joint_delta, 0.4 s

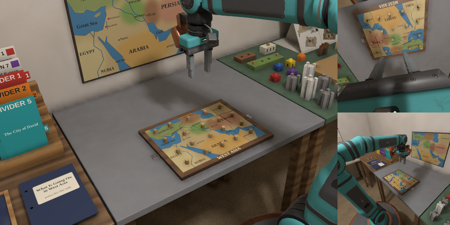R joints -36 -17 113 0 84 9, 404 248 222, 0 0 -100, -45 89 0, 50. Camera -534 419 702, 83 -6 -55, -11 -99 -6

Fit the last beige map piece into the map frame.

R491500500499501534500
